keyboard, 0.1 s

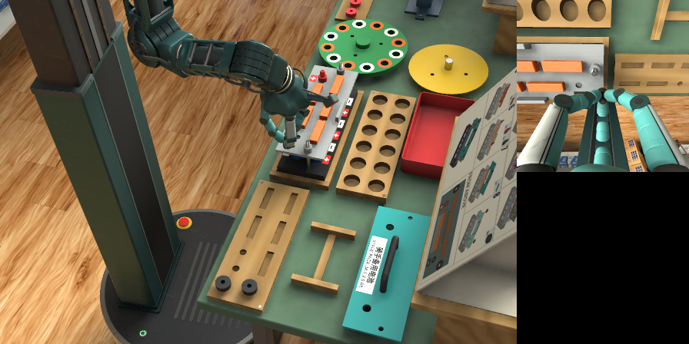R -18 990 993, -1 100 -1, -76 -1 -65, 6, tips 0 -12 152, 10 6 152, -10 6 152. Base. Camera 1114, -6 74 67, 100 8 0

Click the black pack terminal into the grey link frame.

> d6 r1 w11 x6
